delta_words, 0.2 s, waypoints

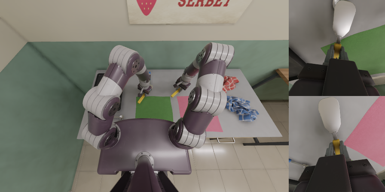R 294 702 430, 0 100 1, 67 1 -74, 21. L 1 702 388, 0 100 1, 84 0 -53, 21. Base. Head 0 62. Camera 1559, 0 88 47, 100 0 0

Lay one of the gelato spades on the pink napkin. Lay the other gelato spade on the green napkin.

R right 31 down 1 near 30 tipnear 1 cw 7 close 20 L right 15 near 22 cw 9 close 21 B500500500
